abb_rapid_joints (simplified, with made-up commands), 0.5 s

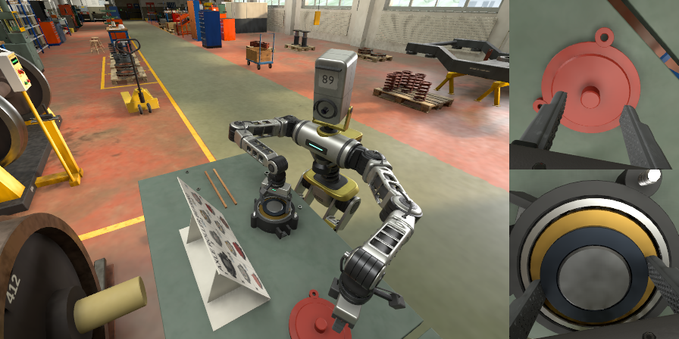R joints 98 12 -94 101 -83 86 63, 368 25 74, 1 0 -100, 44 -90 0, 103. L joints 96 47 -81 44 -96 102 105, 546 463 134, 0 -1 -100, 95 33 -1, 56. Torso joints 357. Base. Camera 888 539 774, -51 -64 -58, -78 62 0
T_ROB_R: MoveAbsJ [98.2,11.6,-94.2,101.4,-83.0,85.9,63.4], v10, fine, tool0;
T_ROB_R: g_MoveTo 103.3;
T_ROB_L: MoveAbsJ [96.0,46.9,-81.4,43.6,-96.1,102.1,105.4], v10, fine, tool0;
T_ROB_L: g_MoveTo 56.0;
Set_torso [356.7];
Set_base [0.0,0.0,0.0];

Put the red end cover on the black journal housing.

T_ROB_R: MoveAbsJ [98.2,11.9,-93.8,101.5,-82.7,85.9,63.2], v10, fine, tool0;
T_ROB_R: g_MoveTo 110.0;
T_ROB_L: MoveAbsJ [89.8,46.2,-81.5,48.4,-95.8,96.2,111.0], v150, fine, tool0;
